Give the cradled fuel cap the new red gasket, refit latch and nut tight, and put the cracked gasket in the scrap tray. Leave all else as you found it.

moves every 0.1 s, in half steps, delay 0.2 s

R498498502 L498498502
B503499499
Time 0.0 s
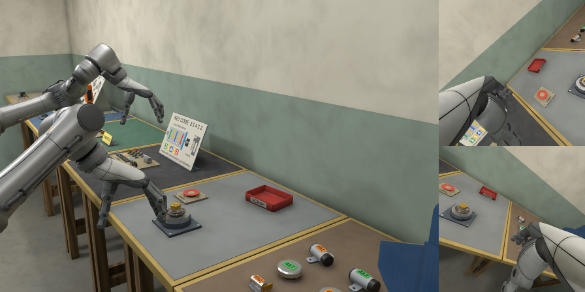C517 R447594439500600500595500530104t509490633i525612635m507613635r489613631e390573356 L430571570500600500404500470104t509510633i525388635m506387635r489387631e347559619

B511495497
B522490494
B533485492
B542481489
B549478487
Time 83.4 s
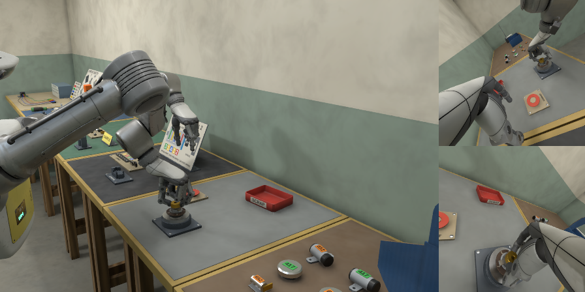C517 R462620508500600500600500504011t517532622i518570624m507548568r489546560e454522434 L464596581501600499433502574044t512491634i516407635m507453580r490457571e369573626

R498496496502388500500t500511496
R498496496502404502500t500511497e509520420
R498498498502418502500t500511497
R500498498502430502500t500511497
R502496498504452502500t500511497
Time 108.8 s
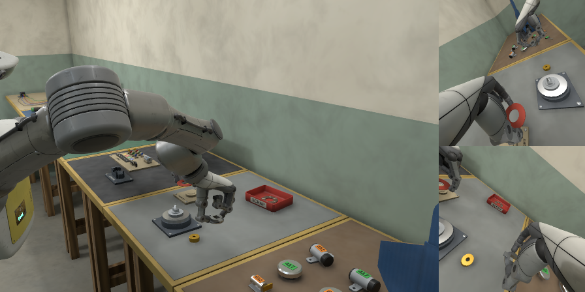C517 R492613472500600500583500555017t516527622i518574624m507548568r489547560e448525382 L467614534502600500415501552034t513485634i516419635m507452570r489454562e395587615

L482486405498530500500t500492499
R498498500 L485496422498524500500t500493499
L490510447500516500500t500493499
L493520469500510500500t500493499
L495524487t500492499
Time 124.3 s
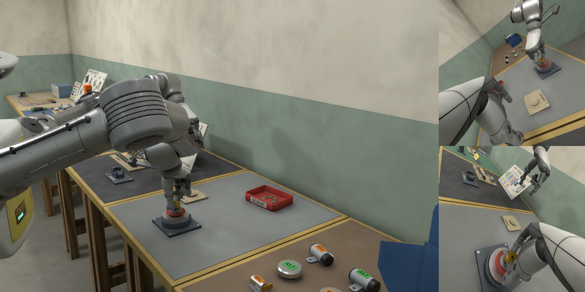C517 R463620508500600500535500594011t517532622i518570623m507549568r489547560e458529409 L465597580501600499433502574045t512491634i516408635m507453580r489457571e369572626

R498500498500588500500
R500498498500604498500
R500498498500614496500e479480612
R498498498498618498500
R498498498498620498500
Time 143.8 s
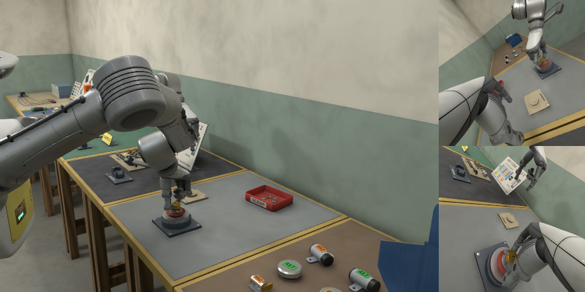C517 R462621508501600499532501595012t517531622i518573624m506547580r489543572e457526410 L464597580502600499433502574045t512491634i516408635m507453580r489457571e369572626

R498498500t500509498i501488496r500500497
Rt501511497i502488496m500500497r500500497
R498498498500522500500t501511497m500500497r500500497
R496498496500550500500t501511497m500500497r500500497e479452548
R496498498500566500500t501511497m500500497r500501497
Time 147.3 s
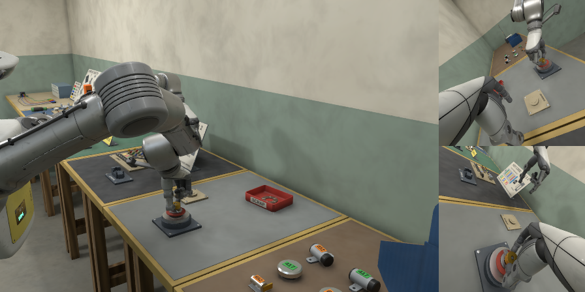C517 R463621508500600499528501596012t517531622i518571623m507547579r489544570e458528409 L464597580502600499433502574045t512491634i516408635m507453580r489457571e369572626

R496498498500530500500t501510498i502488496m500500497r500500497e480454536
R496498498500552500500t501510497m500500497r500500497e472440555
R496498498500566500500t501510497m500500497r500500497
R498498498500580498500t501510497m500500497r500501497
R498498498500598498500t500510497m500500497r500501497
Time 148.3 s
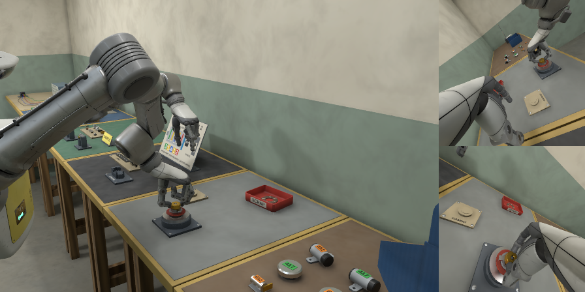C517 R463621508499600501600501503011t517531622i518570623m507547569r489545561e448516440 L464597581502600499433502574045t512491634i516408635m507453580r489457571e369572626

R496498498498616500500t501511497
R496498498498614500500t501511497e497544566
R498498498498614500500t501510498
R498498498500586500500t500505499i501495498
R498500498500546500500t500500499i500499500
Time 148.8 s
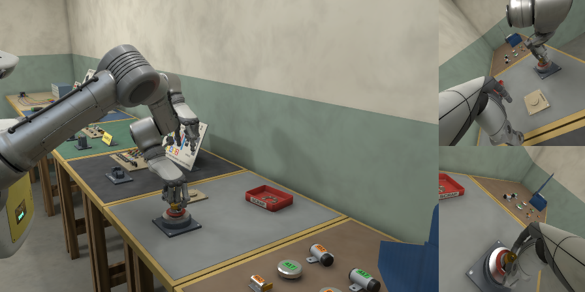C517 R462621508500600500553500415011t517531622i518570623m507548568r489546560e447524459 L464597581502600499433502574045t512491634i516408635m507453580r489457571e369572626

R496498498500486500500t500500499i500501500
R496498498500430500500t500499500e492472485
R498498498500394500500i500501500
R498498496500384500500t500499500i500501499
R498498496500384500500t500497500i500503500e505466436
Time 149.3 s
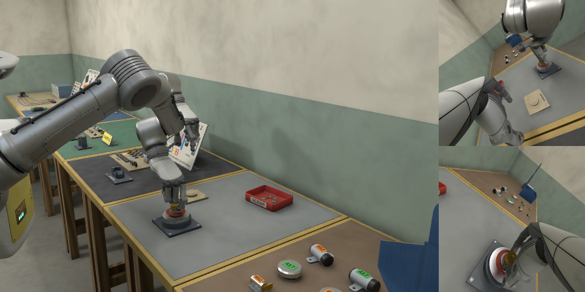C517 R462621508500600500571500429014t516529622i518571624m507548568r489546560e446521456 L464597581502600499433502574045t512491634i516408635m507453580r489457571e369572626

R500498498500386500500i499503500
R498496498500384500500m500499503r500499502
R498498498502384500500m500499506r500499506e525496398
R498498498502384500500m500498508r500497507
R498498496502386502500m500500509r500498509
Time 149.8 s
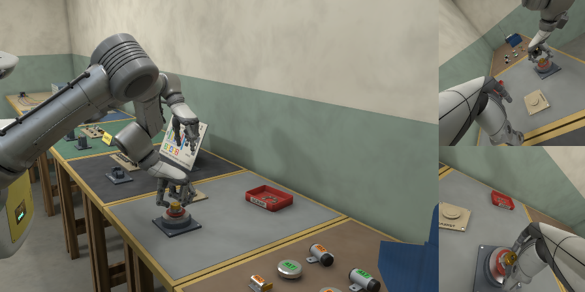C517 R462621508500600499597500525018t516527622i517575624m507547571r489545563e449515436 L464597580502600499433502574045t512491634i516408635m507453580r489457571e369572626

R498498496502398502500t501503500i501496500e515514415
R500498496502416500500t501504500i501495500
R498496500502428500500t501504500i501495500
R500498500504440502500t501504500i500500499
R504498498504464502500t500501500i500497499r500500499
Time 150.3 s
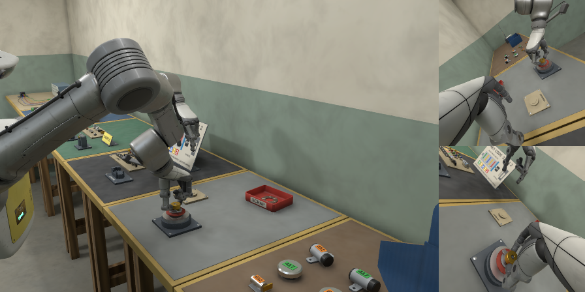C517 R462621508501600498545501589014t516530622i518572624m507547580r489543572e454519416 L464597581502600499433502574045t512491634i516408635m507453580r489457571e369572626

Rt500504499i501493498m500500498r500501497
Rt501508498i502489496m500500496r500500497
Rt501510497i502489495r500500497
R496498498502506500500t501511497i502488496m500500497r500500497e500500504
R496500496500530500500t501511497m500500497r500500497e480462534
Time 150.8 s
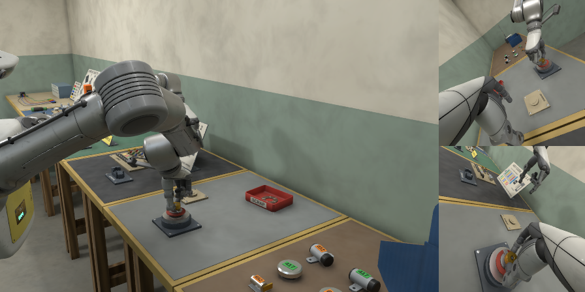C517 R463621508500600499530501595011t517531622i518570623m507547576r489543568e457526410 L464597581502600499433502574045t512491634i516408635m507453580r489457571e369572626

R496500496500552500500t500511497m500500497r500500497e476456550
R496498498498564500500t500510497m500500497r500501497e494486538
R496498498500580500500t500510497m500500497r500501497e505504543
R498498498500598498500t500510497m500500497r500501497
R498498498498612498500t500510497i501488495m500500497
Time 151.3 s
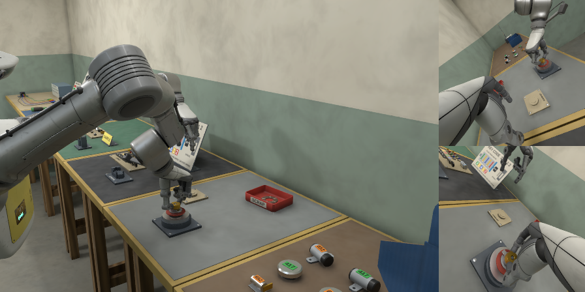C517 R462621508499600500569501572010t517532621i519570624m507547572r489544563e454520418 L464597581502600499433502574045t512491634i516408635m507453580r489457571e369572626

R496498500498616498500t500510497m500501497r500501498e477492616
R498498498498616498500t501511497
R498498498498618498500t501511497r500502499
R498498498498618498500t501511497
R498498498498616500500t501511497e491534583
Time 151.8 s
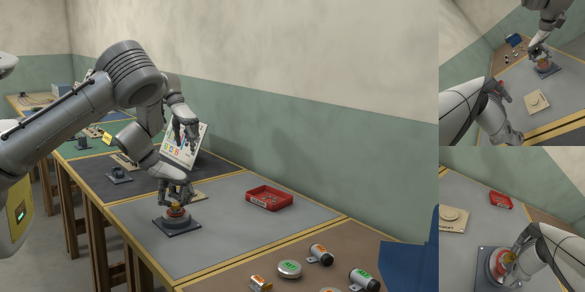C517 R462621508500600501598501480011t517532622i518570623m507548568r489546560e450520444 L464597581502600499433502574045t512491634i516408635m507453580r489457571e369572626

R496500496498616500500t501511497i502489496e490534571
R496498498498616500500t501511497e495540560
R498498498498590500500t500505498i501495498
R498498498500546502500t500499500i499500500
R498498496500486500500i500501500
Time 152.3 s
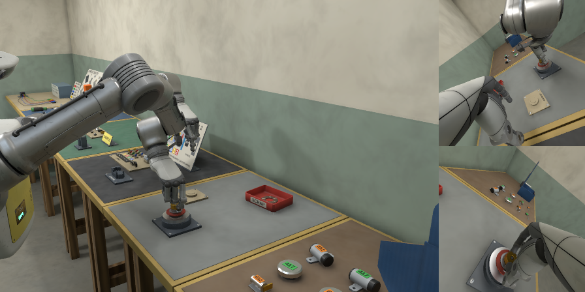C517 R462621508501600500539500408011t517531622i518570624m507548568r489547560e449528459 L464597581502600499433502574045t512491634i516408635m507453580r489457571e369572626

R498498496500430500500i500501500e492472485
R496498498500396500500t500500499i500501500
R498498498500384500500t500499500i500502500
R498498496500382500500t499497500i499503499e505464436
R498496496500384500500
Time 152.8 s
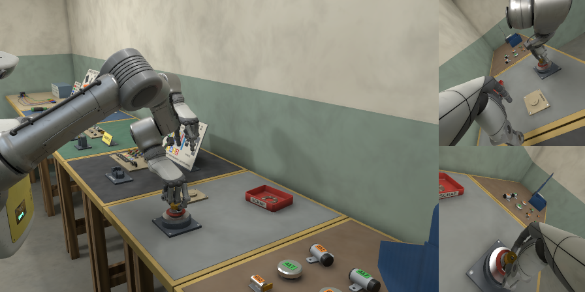C517 R462621508500600500583500444015t516529621i518572624m507548568r489547560e448521453 L464597581502600499433502574045t512491634i516408635m507453580r489457571e369572626

R498496498502384500500m500500501
R498498498502382500500i500501500m500499506r500498505e524498396
R498498498502382500500m500498508
R498498498502384500500m500499509r500497510
R498498496502396500500t500504500i500497500m500500507e513514415
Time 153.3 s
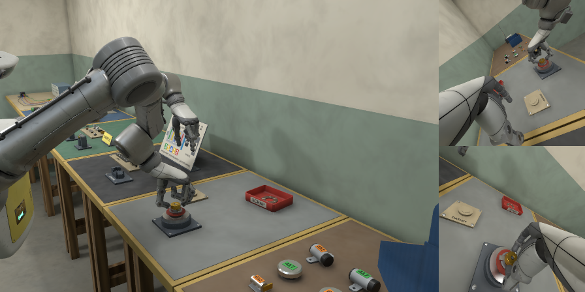C517 R462621508500600499590500543018t516526622i517575623m507547573r489545564e452518429 L464597580502600499433502574045t512491634i516408635m507453580r489457571e369572626

R498498496502414502500t501505500i501496500
R498496500502426502500i501496500
R500498500502438500500t499500500i500499500
R504498496504458500500t500502500i500497499m500500499r500500499
R504498496504478502500t500507498i501493497m500500497r500500497
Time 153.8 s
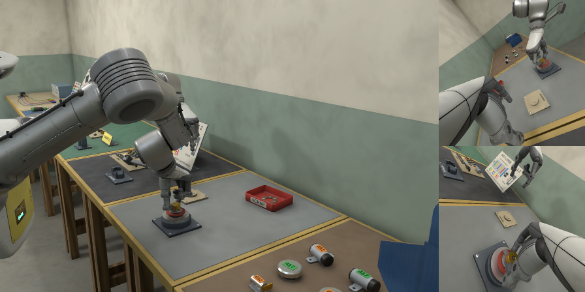C517 R462621508501600498536501593013t516531622i518572623m507547580r489543571e456524412 L464597581502600499433502574045t512491634i516408635m507453580r489457571e369572626

R500498498502494502500t501511497i502490496m500500496
R498498500502510500500t500508498i501492497r500500497
R496500500500536500500t500508498i501492497m500500497r500500497e479452540
R496498498500556500500t500510497i501490497m500500497r500500497e474444555
R496498498500568500500t501511497i502489497m500500497r500500497
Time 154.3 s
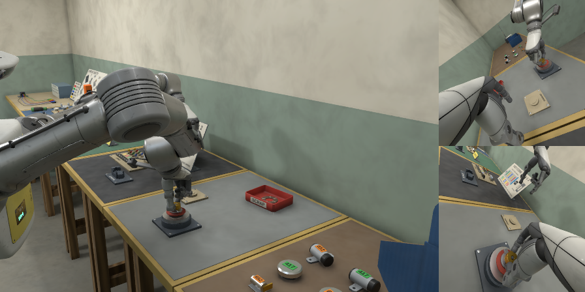C517 R462621508500600500537500593011t517532622i518571623m507547576r489543567e457525411 L464597580502600499433502574045t512491634i516408635m507453580r489457571e369572626

R498498498500584500500t501511497m500500497r500501497
R500498498500602498500t501510497i502489496m500500497r500501497
R500498498498614498500t500510497m500500497r500501497e478484610
R498498498498618498500t500510497m500500497r500501498
R498500498498618498500t500511497m500501498
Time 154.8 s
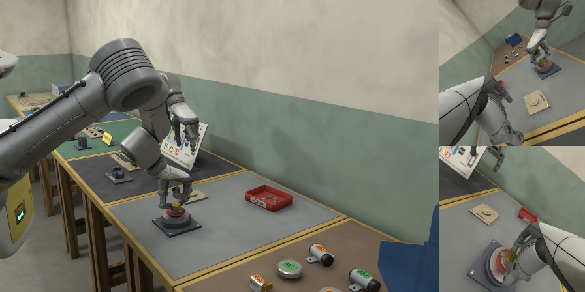C517 R462621508499600501592501540010t517532622i518571623m507547571r489545562e451516430 L464597580502600499433502574045t512491634i516408635m507453580r489457571e369572626

R498500496498618498500t500511497m500501498r500502499e478516604
R498498496498616500500t500511497m500501499
R498498496498616500500t501511497
R498500496498616500500t501511496
R498500496498612500500t501509497i501491497
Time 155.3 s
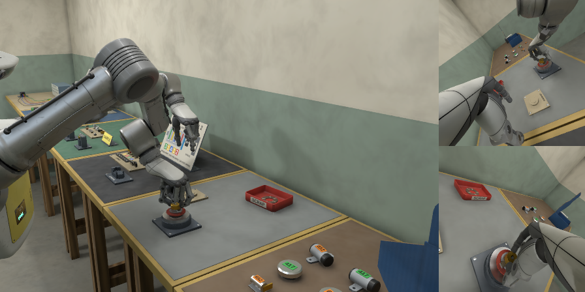C517 R462621508500600501581501441011t517532622i518570623m507548568r489547560e447520453 L464597581502600499433502574045t512491634i516408635m507453580r489457571e369572626

R496500498498580500500t500504499i500496499e506538533
R496500498500536500500t500500501i500501500
R496498496500480500500
R498498496500432502500t500499500i500501500
R498498496500406500500i500501500e493464471
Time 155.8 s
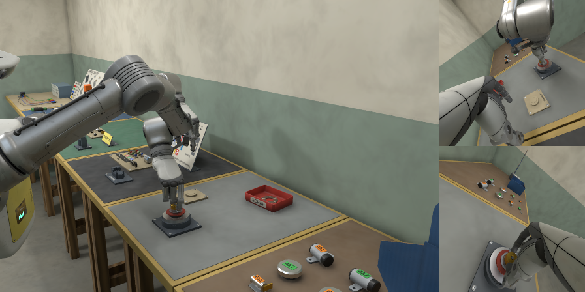C517 R462621508500600500541500409014t516530623i518571623m507548568r489547560e448526459 L464597581502600499433502574045t512491634i516408635m507453580r489457571e369572626

R498498498500400500500t500498499i500502500
R498496498500400500500t500497500i500503500
R498498498500400500500t500501500i499499500m500499509r500497508
R498498498502400500500t501504500i500496500m500499512r500497511e512480429
R498498498502404500500t501505500
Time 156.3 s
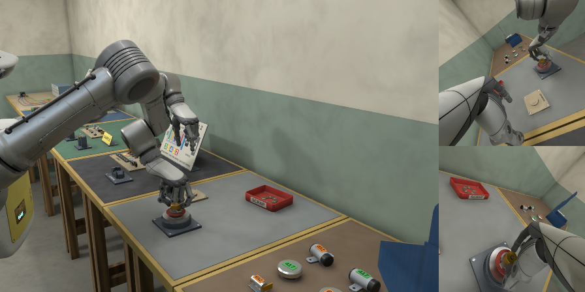C517 R462621508500600499596500472017t516528622i518574623m507548570r489546562e448518448 L464597580502600499433502574045t512491634i516408635m507453580r489457571e369572626

R498496498502428500500t500501500i500499500
R498496498502460500500t500504499i500496498m499500500r500500499
R498498498t500508497i501491496m500500496r500500497
R498498498500502500500t501510497i502489496r500500497
R498498498500530500500t501511497i502489496m500500497r500500497
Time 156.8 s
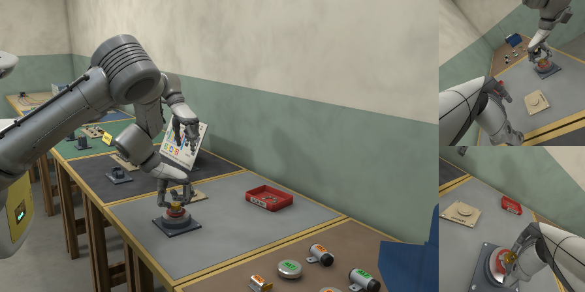C517 R462621508500600500597500524011t517531622i518571623m507547578r489544570e450516435 L464597580502600499433502574045t512491634i516408635m507453580r489457571e369572626

R498498498500558500500t501511497i502489496m500500497r500500497
R498498498500574500500t501511497m500500497r500500497e485508567
R498498500500578498500t501511497m500500497r500500497
R498498498500580498500t501511497m500500497r500501497
R498498498500578500500t500510498i501491497
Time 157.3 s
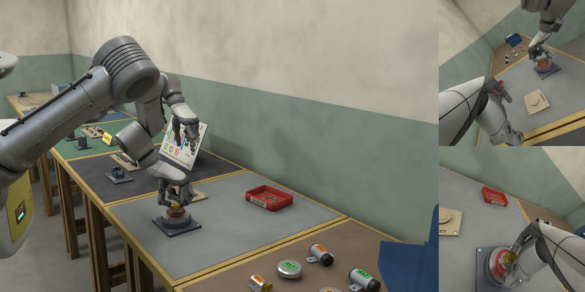C517 R462621508500600500597500476011t517532622i518570623m507547573r489544565e447517447 L464597581502600499433502574045t512491634i516408635m507453580r489457571e369572626

R498498498500556500500t500504499i500496499m501500500r500500501
R498498498498526500500t500500499i500501500m500500502
R498498498500478500500t500499500
R498498498500432500500
R498498496500406500500t500499500i500501500e508476443
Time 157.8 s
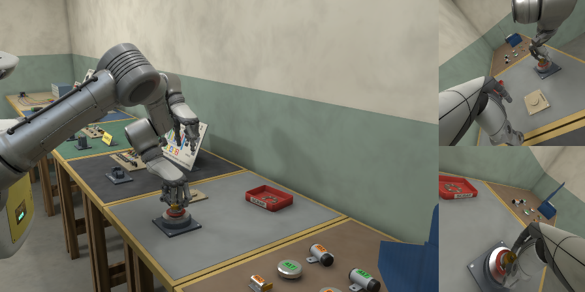C517 R462621508500600500584500446013t516530622i518571623m507547573r489544565e447520453 L464597581502600499433502574045t512491634i516408635m507453580r489457571e369572626

R498498496500402500500t500498500i500502500
R498498498500402500500t500497500i500503500
R498498498502402500500t500501500i499500500m500500507r500499507
R498498498502400500500t501505500i500496500e523510404
R500498496502402500500t501505500
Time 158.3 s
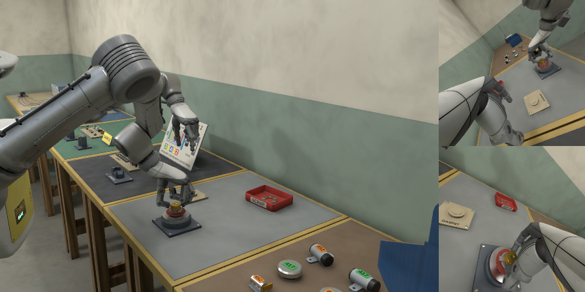C517 R462621508500600499596500528016t516528622i518574623m507547575r489544566e451516434 L464597581502600499433502574045t512491634i516408635m507453580r489457571e369572626

R500498496502432500500t499500500i500499500
Rt500503499i501496498r500500499
R498498500502494500500t500508498i501491497m500500497r500500497
Rt501511497i502489496
Rt500507498i501493497m500500497r500500497
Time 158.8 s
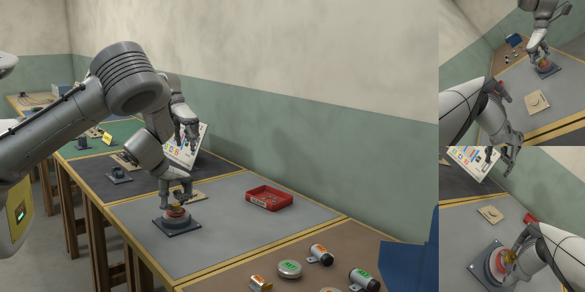C517 R463621508500600500572500569012t517531622i518571623m507547579r489543570e453519421 L464597580502600499433502574045t512491634i516408635m507453580r489457571e369572626

R498498498500508500500t500506498i501494498m500500497r500500497
R498498498500522500500t500507498m500500497r500500497
R498498498500532500500t500505498i501495498m500500497r500500497
R496498498500534500500t500506499i501494498m500500497r500501497e492492535
R496498498500536500500t500508498i501492497m500500497r500501497
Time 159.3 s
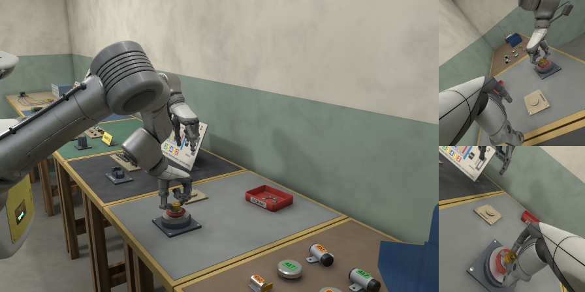C517 R463621508500600500580500559012t517531622i518571623m507547574r489543565e453518424 L464597580502600499433502574045t512491634i516408635m507453580r489457571e369572626

R498498498500536500500t500509497i501491496m500500497r500501497
R498498498500536500500t500507498i501492497m500500497
R498498498498534498500t500507498m500501497r500501498
R498498498498536498500t500509498i501492497
R498498498500536500500t501510497i502490496r500502499
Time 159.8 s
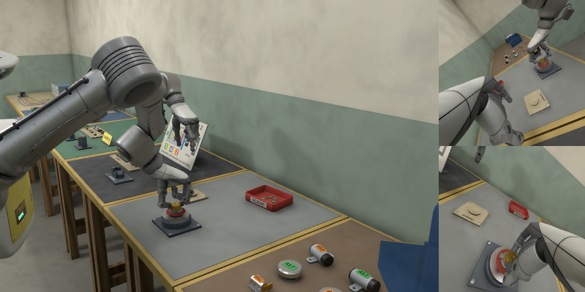C517 R462621508500600500595500532011t517532622i518570623m507548569r489545561e451517433 L464597580502600499433502574045t512491634i516408635m507453580r489457571e369572626

R498498498500536500500t501512496i502489495
R498498498500534500500t501513496i502487495
R498498498500534500500t501513495
R498496498500536500500t501515495i502486495
R498496498500536498500t501515495e490502537
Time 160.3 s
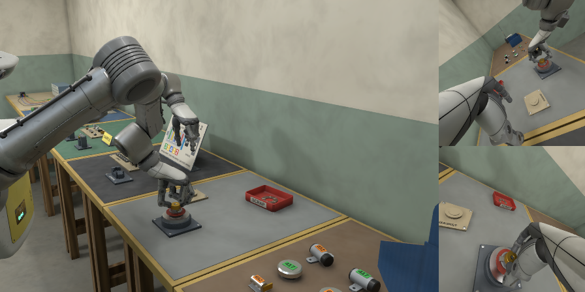C517 R462621508500600500600500501011t517532622i518570622m507548568r489547560e449517440 L464597580502600499433502574045t512491634i516408635m507453580r489457571e369572626

R498498498500536498500t501515496
R498498498500528500500t501515496i502487495
Rt502515496
Rt502515495
R498498498500502500500t501515495
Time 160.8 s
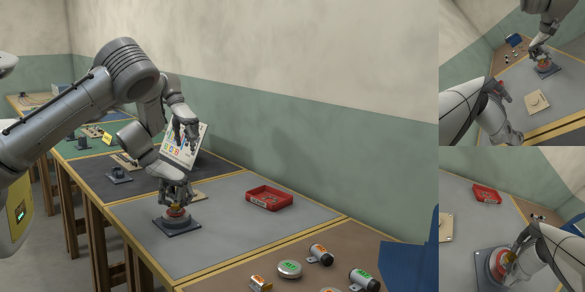C517 R462621508500600500597500476011t517532622i519570623m507548568r489547560e448518447 L464597581502600499433502574045t512491634i516408635m507453580r489457571e369572626

Rt501516495
Rt502515495
Rt501508498i501493498
Rt500499500i500499500
Ri500501500
hold
Rt500500499i500501500
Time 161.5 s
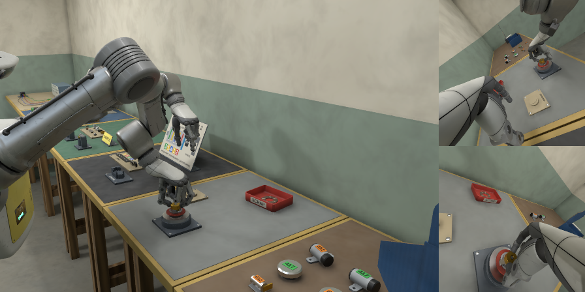C517 R462621508500600500597500476013t516530622i519571623m507548568r489547560e448518447 L464597580502600499433502574045t512491634i516408635m507453580r489457571e369572626

Rt500499500
Rt499497500i499503500
Rt499496500i499503499
Rt500497500m500500501
Ri500501500m500499506r500498505
R498498498500482500500i499500501m500498508r500497507
R498498498500452500500i499500501m500499508r500498508
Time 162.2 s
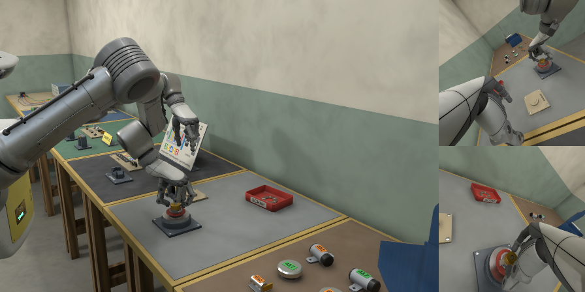C517 R462621508500600500597500475019t516526622i518575623m507548569r489547560e448518447 L464597580502600499433502574045t512491634i516408635m507453580r489457571e369572626

R498498496500430500500m500500506r500499506
R498498496500422500500e515498433
R498498498500420500500m500500502r500500502
R500498498502420500500
R500498498502438500500m500500501
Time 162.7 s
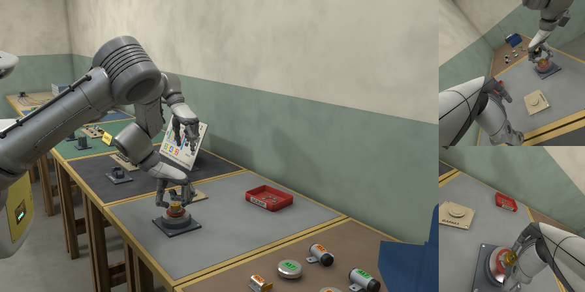C517 R462621508500600499597500525019t516526622i517575624m507547579r489543570e451517433 L464597580502600499433502574045t512491634i516408635m507453580r489457571e369572626

R500498496502468500500
R498496498502490500500
hold
Rt500503500i500496500
Rt501505500i501495500
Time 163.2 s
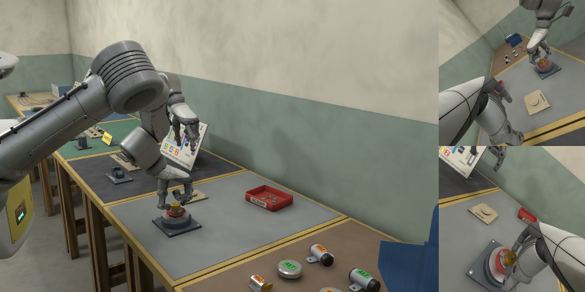C517 R462621508500600500582500558019t516526622i517575624m507547580r489544571e453518424 L464597581502600499433502574045t512491634i516408635m507453580r489457571e369572626

Ri501495500
Rt501504500i500499500
Ri500496498
Rt500508498i501490496m500500497r500500498
Rt501513496i503485494r500500497
Rt501514495i503485493m500500496r500500497
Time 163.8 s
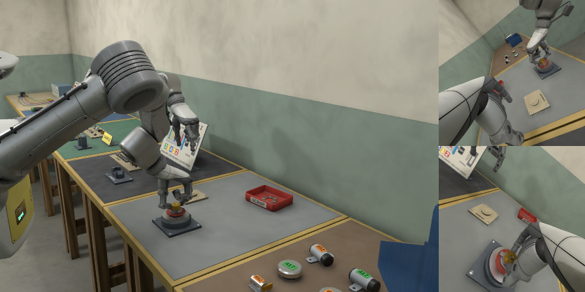C517 R462621508500600500582500557012t516531622i518571624m507547580r489544571e453518424 L464597580502600499433502574045t512491634i516408635m507453580r489457571e369572626

R496498498500508500500t501515495i503484493m500500497r500500497e496496514
R496498498500522500500t501515496m500500497r500500497
R496498498500534500500t501515496i502485494m500500497r500500497
R498498498500538500500t501514496m500500497r500501497
R498498498500532498500t501514495m500500497r500501497
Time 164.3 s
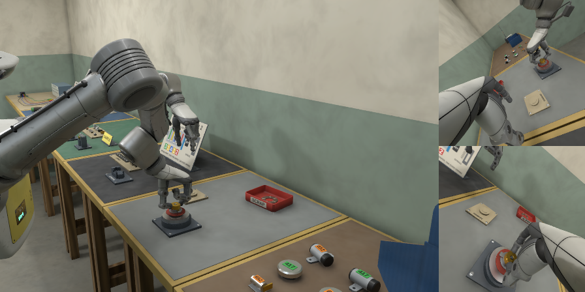C517 R462621508500600500587500549010t517532622i518569623m507547574r489544566e452517428 L464597580502600499433502574045t512491634i516408635m507453580r489457571e369572626

Rt501514495m500500497r500501497
Rt501515495m500500497
Rt501515495m500501497r500501498
Rt501515495
R496498498500510500500t501515495m500501499r499501499
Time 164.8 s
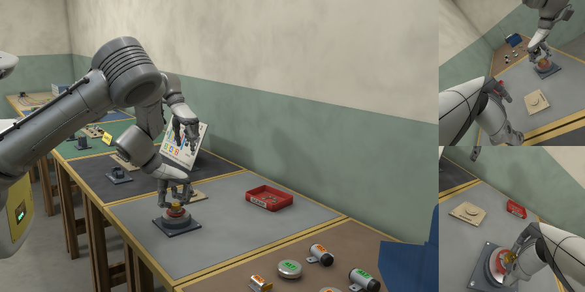C517 R463621508500600500594499534010t517532622i518569623m507547569r489545561e451517432 L464597580502600499433502574045t512491634i516408635m507453580r489457571e369572626

R496498498500524500500t501515495
R496498498500528500500t501515495
Rt501515495
Rt501515495
Rt501515495
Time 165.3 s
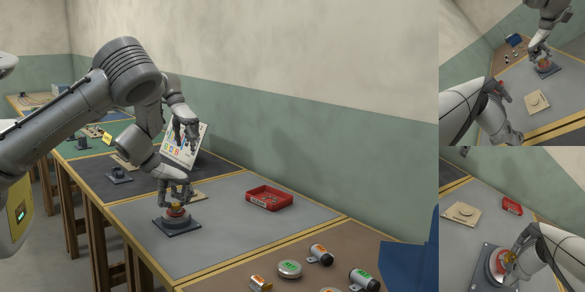C517 R462621508500600500598500521011t517532622i518570623m507548568r488546560e450517435 L464597581502600499433502574045t512491634i516408635m507453580r489457571e369572626

Rt501515495
R498498498500510500500t501515495
R498498498500524500500t501515495
R498498498500528500500t501515495
Rt501515495
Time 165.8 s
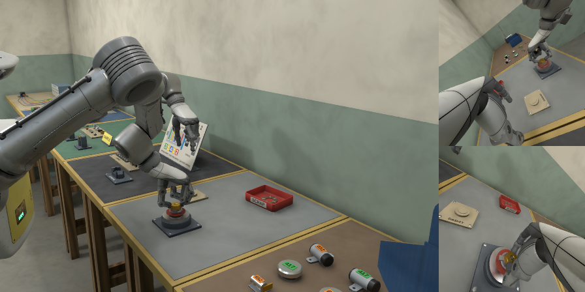C517 R462621508500600500599500514011t517532622i518569623m507548568r488546560e450517437 L464597580502600499433502574045t512491634i516408635m507453580r489457571e369572626

Rt501515495
Rt501515495
Rt501515495
R496498496500510500500t501515495
R496498496500526500500t501515495e493502525
R496498498500528500500t501515495
